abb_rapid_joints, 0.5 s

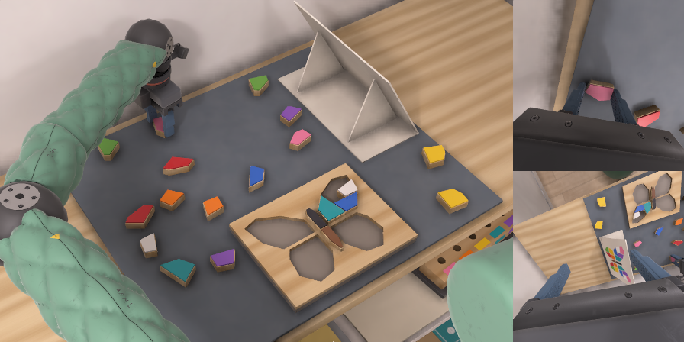R joints -19 131 32 106 129 -86 33, 666 -391 430, 0 0 -100, 0 100 0, 110. L joints 92 20 -101 66 -85 81 -30, 975 70 29, 0 0 -100, -97 -25 0, 47. Torso joints 562. Camera -71 392 1092, 59 -31 -75, -46 -89 0
T_ROB_R: MoveAbsJ [-18.6,131.1,32.5,105.9,128.9,-86.2,33.1], vmax, fine, tool0;
T_ROB_R: g_MoveTo 110.0;
T_ROB_L: MoveAbsJ [91.5,20.3,-100.6,66.1,-84.8,80.9,-30.4], vmax, fine, tool0;
T_ROB_L: g_MoveTo 46.9;
Set_torso [561.8];

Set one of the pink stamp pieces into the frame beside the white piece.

T_ROB_L: MoveAbsJ [92.5,20.5,-100.3,66.5,-84.4,82.0,-30.4], vmax, fine, tool0;
T_ROB_L: g_MoveTo 42.8;
